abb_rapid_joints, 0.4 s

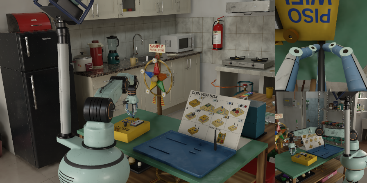R joints -33 76 26 -2 74 -34, 589 400 83, 0 2 -100, 37 93 2, 7, tips 0 -11 146, 11 6 146, -10 6 146. Torso joints 313. Base. Camera -834 -1096 804, 68 69 -26, 70 -71 -5
MoveAbsJ [-33.5,75.9,25.6,-2.1,73.9,-34.1], vmax, fine, tool0;
g_MoveTo 6.8;
Set_thumb [0.0,-10.9,146.2];
Set_index [10.7,5.7,145.7];
Set_middle [-9.7,5.5,146.4];
Set_torso [313.0];
Set_base [0.0,0.0,0.0];

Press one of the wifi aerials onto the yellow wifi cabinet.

MoveAbsJ [-33.4,76.9,25.3,-2.2,72.6,-34.1], vmax, fine, tool0;
g_MoveTo 15.9;
Set_thumb [0.0,11.3,133.0];
Set_index [-16.2,-10.2,124.5];
Set_middle [17.4,-11.4,124.3];
Set_base [-0.1,0.1,0.0];
